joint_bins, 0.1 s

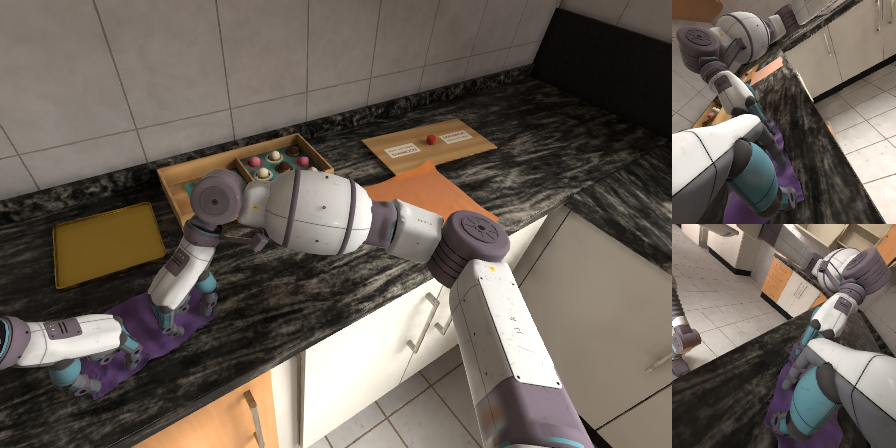R joints 118 35 -77 99 -67 75 131, 674 11 20, 0 0 -100, -34 94 0, 22, tips 21 28 153, 22 87 154, 9 54 93. L joints 118 62 -77 120 101 -62 -19, 628 151 21, 1 0 -100, -27 96 0, 22, tips 21 -28 153, 23 -86 155, 8 -55 93. Torso joints 304. Base. Camera 226 -8 662, 61 -38 -70, -47 -88 7

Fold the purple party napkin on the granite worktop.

128 128 128 128 128 128 128 41 128 130 128 128 126 128 128 128 128 128 128 128 128 128 128 128 41 128 126 128 128 130 128 128 128 128 128 128 128 128
